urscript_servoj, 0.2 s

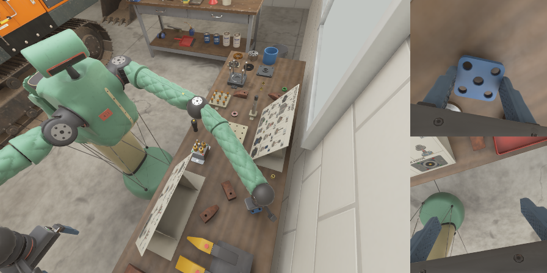R joints 27 103 -7 120 -70 102 -152, 507 -580 358, 0 0 -100, 0 -100 0, 110. L joints 86 -5 -95 34 91 -84 -11, 1028 -124 38, 0 1 -100, -76 -65 0, 58. Torso joints 650. Base. Camera 968 -387 984, -30 48 -83, 90 42 -8
servoj([0.4791, 1.7931, -0.1231, 2.0916, -1.2159, 1.7757, -2.6503]) # right
rq_move(0) # right
servoj([1.5071, -0.0826, -1.6514, 0.5852, 1.5929, -1.4699, -0.1966]) # left
rq_move(122) # left
set_torso([0.650])
set_base([0.000, 0.000, 0.0000])

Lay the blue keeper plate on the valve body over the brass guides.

servoj([0.4780, 1.7897, -0.1168, 2.0907, -1.2162, 1.7817, -2.6483]) # right
servoj([1.5572, 0.0081, -1.6724, 0.7763, 1.6255, -1.4810, -0.1359]) # left
rq_move(145) # left
set_torso([0.649])
set_base([0.000, 0.000, -0.0003])
